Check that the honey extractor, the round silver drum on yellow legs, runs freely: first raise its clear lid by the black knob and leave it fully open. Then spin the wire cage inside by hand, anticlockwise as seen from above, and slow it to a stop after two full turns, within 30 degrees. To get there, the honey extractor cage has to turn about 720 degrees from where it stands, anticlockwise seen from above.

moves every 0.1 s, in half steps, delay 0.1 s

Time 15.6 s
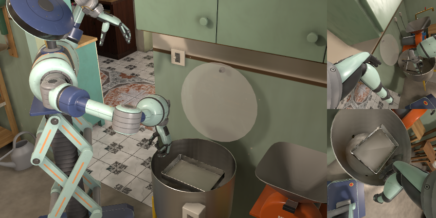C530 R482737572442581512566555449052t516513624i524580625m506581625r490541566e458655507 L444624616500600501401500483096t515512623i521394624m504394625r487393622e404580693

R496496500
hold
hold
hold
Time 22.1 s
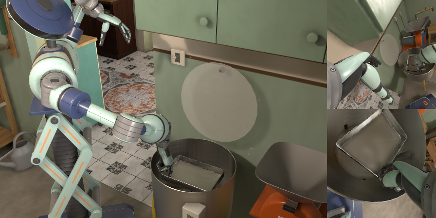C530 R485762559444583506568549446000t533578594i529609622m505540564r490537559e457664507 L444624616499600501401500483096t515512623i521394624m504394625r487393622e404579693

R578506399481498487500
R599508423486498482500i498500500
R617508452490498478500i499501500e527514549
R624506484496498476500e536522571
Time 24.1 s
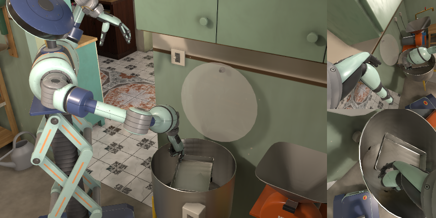C530 R493762592449583522570555455000t533578594i529611621m505540564r490537559e465669525 L444624616499600501401500483096t515512623i521394624m504394625r487393622e404579693

R439496428488498512500
R456498430487498510500
R471500434488498508500e491496480
R481500443489498505500e494494487
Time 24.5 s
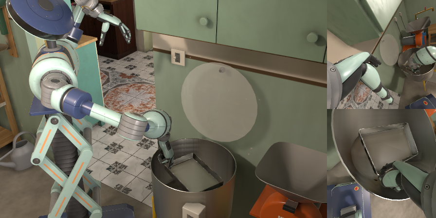C530 R483761577443581515567556451000t533578594i529610622m505540564r490537559e461668515 L444624616499600501401500483096t515512623i521394624m504394625r487393622e404579693

R490498454492500501500e498496495
R493500464494500501500i499500500
R495500474496500500500
R497500484
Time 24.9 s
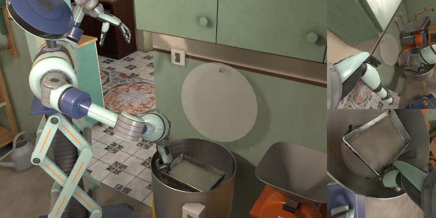C530 R482761569443581511566554448000t533578594i529610622m505540564r490537559e459666511 L444624616500600501401500483096t515512623i521394624m504394625r487393622e404579693

R497498493498500501500
hold
hold
hold
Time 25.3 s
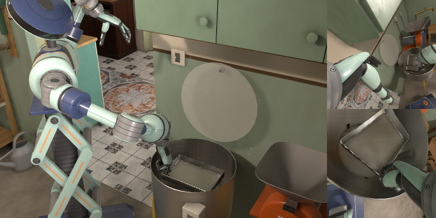C530 R482761568442581510566554448000t533578594i529610622m505540564r490537559e459666510 L444624616499600501401500483096t515512623i521394624m504394625r487393622e404579693

R499482503
R502460504
R502436504
R498418501
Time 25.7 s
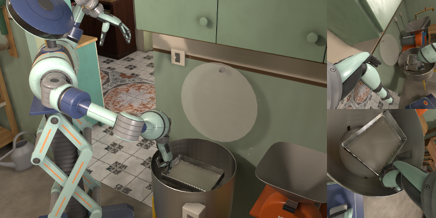C530 R483754568442581510566554448000t533578594i528610622m505540564r490537559e458662509 L444624616499600501401500483096t515512623i521394624m504394625r487393622e404579693

R495406498e502456495
R490402493
R485402487
R482404480
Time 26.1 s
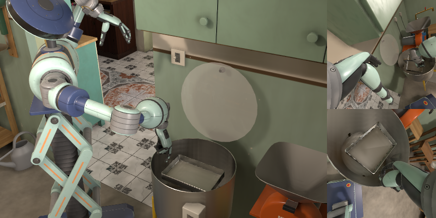C530 R481733567443581510566553448000t533578594i528610622m505540564r490537559e456652503 L444624616499600501401500483096t515512623i521394624m504394625r487393622e404579693

R476406471
R471412465
R469420459e475470474
R465430456e473474475
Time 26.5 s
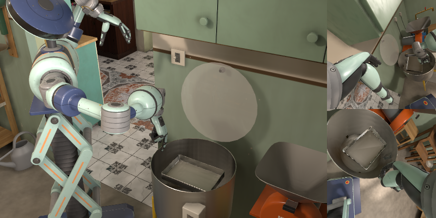C530 R476714560443581511566554448000t533578594i528610622m505540564r490537559e448645494 L444624616499600501401500483096t515512623i521394624m504394625r487393622e404579693

R470448463
R476468471
R486484484
hold
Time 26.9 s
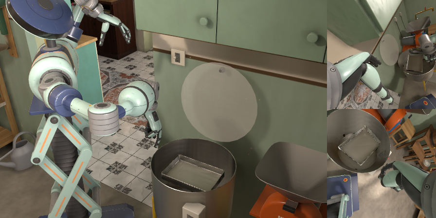C530 R472706554443581511566554448000t533578594i528610622m505540564r490537559e441643488 L444624616500600501401500483096t515512623i521394624m504394625r487393622e405579693

hold
hold
hold
Rt500498502
Rt499484516i498499501m500498512r500499505
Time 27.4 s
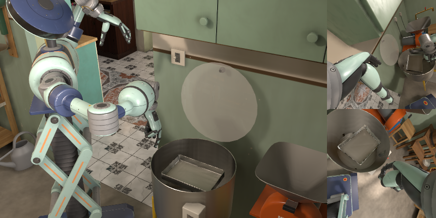C530 R472706554442581510566554448000t533578594i528610622m505540564r490537559e441643488 L444624616499600501401500483096t515512623i521394624m504394625r487393622e405579693

R497498499t493453531i495498502m500510541r500498526
Rt486427527i494496502m499541556r498521555
Rt486432511i495496501m499565543r497556555
Rt489456498i497498501m499553518r498568531
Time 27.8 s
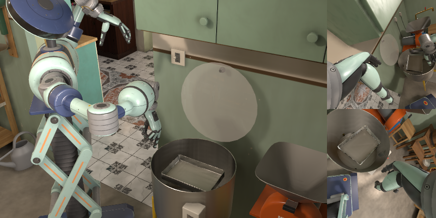C530 R472706554442581510566554448050t523520627i523606624m505564618r489545605e441643488 L444624616500600501401500483096t515512623i521394624m504394625r487393622e405579693

Rt494479496m499527502
Rt497491498m500509499r500519498
Rr500507499
Rm500502500
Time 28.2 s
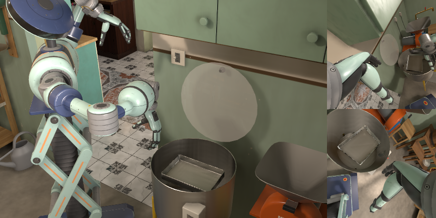C530 R472706554442581510566554448096t515489623i521606624m504604625r488603622e441643488 L444624616500600501401500483096t515512623i521394624m504394625r487393622e405579693

hold
hold
hold
hold
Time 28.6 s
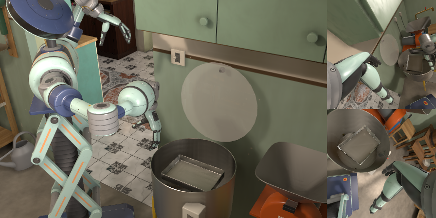C530 R472706554442581510566554448096t515488623i521606624m504606625r488607622e441643488 L444624616500600501401500483096t515512623i521394624m504394625r487393622e405579693

hold
hold
hold
hold
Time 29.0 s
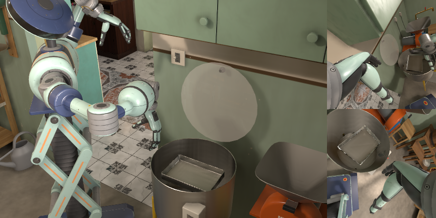C530 R472706554442581510566554448096t515488623i521606624m504606625r488607622e441643488 L444624616500600501401500483096t515512623i521394624m504394625r487393622e405579693

done
